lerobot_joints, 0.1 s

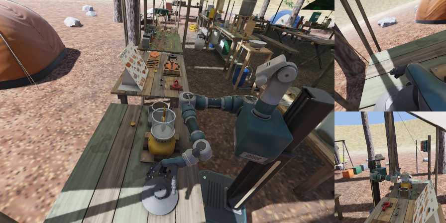R joints 86 -9 -95 109 -158 79 -26, 394 347 836, 13 80 -58, 99 -15 1, 96, tips 15 -12 123, 24 106 124, 6 106 125, -10 40 67, -22 39 62. Torso joints 481. Camera 329 628 1441, 19 -76 -62, -95 -30 8
{"j1.pos": 86.2, "j2.pos": -8.7, "j3.pos": -95.3, "j4.pos": 108.6, "j5.pos": -157.8, "j6.pos": 79.0, "j7.pos": -25.9, "grip.pos": 100, "thumb_x.pos": 15.4, "thumb_y.pos": -12.3, "thumb_z.pos": 122.7, "index_x.pos": 24.1, "index_y.pos": 105.9, "index_z.pos": 124.2, "middle_x.pos": 5.8, "middle_y.pos": 106.3, "middle_z.pos": 124.9, "ring_x.pos": -10.2, "ring_y.pos": 40.1, "ring_z.pos": 67.1, "little_x.pos": -21.7, "little_y.pos": 39.3, "little_z.pos": 61.7, "t1.pos": 480.9}

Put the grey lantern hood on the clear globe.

{"j1.pos": 81.7, "j2.pos": -7.3, "j3.pos": -95.3, "j4.pos": 109.6, "j5.pos": -161.5, "j6.pos": 79.9, "j7.pos": -27.9, "grip.pos": 89, "thumb_x.pos": 15.3, "thumb_y.pos": -3.6, "thumb_z.pos": 124.2, "index_x.pos": 24.2, "index_y.pos": 98.2, "index_z.pos": 125.1, "middle_x.pos": 5.8, "middle_y.pos": 94.5, "middle_z.pos": 124.9, "ring_x.pos": -10.3, "ring_y.pos": 40.1, "ring_z.pos": 66.2, "little_x.pos": -21.2, "little_y.pos": 39.3, "little_z.pos": 60.2, "t1.pos": 480.9}
